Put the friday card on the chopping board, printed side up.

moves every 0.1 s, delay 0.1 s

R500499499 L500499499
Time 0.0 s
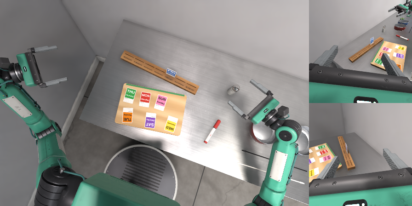C579 R588690302436522573571481568110e623727183 L415673322590524536531524408110e374742260

R500498499 L500500499
R500495499e500497501 Le502499498
R500492499e499493501 Le504498495
R499488498e499489501 Le505496493
R499486498e500487501 Le506496491
R500484499e500484501 Le507494490
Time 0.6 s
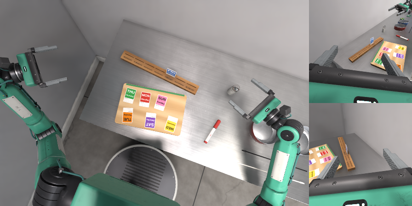C579 R587687302436522573571481568110e623723183 L415673322590524536530524408110e376741257

R500482499e500482501 Le507493488
R500480499e499481501 Le508492487
R500479499e499480502 Le508491487
R500478499e500480501 Le508490487
R499479499e500480501 Le508490488
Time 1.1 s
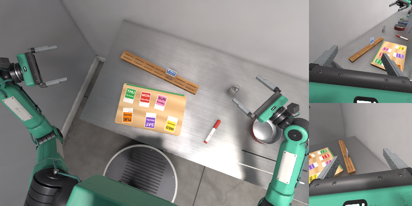C579 R588676302436522573571481568110e623712183 L415673322590524536530524408110e380736251

R499480499e500481501 Le507490488
R500482499e500483501 L500499498e506491490
R500485498e499486501 Le505492491
R500488498e499489501 L499498499e504493494
R500490499e499492502 L499498499e503494496
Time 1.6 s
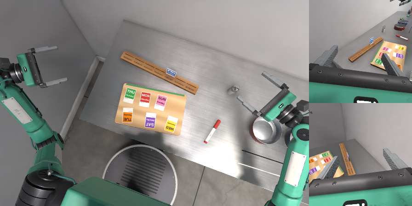C579 R588667302436522573571481568110e623704182 L416673322590524536530524408110e383732245

R500494499e500495502 Le502497498
R499497499
hold
hold
hold
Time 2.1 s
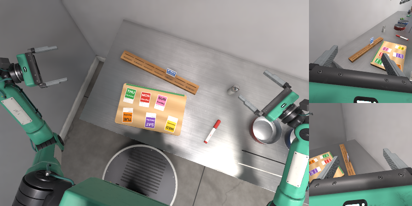C579 R587666302436522573571481568110e623702182 L415673322590524536530524408110e384731244

L501499500
L504500501499500500500
R500499499 L509501503496500500500
L514502506494500500500
L520503509492501500500e506498511
L525505511491501500500e509498514
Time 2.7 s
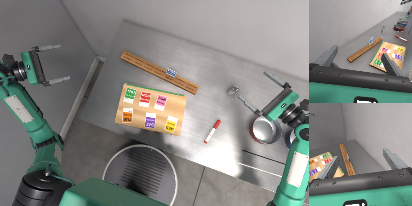C579 R587665302436522573571481568110e623702182 L420674324590526534530518406110e385730247

L531506512489500501500e509497515
L537507512487499502500e509496517
L541507513486499503500e510495519
L546508512486499504500
L550510511485498505500
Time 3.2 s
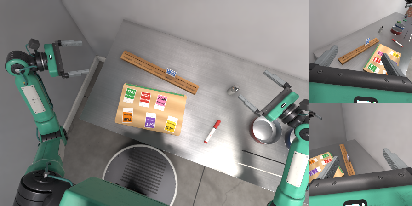C579 R588665302436522573571481568110e623702182 L440678332589536527530497405110e390728257

L553511509484497506500
L555512507485497507500e514490525
L557513505486496508500e514489525
L557514503486494509500e514487525
L556515500488492510500e514486525
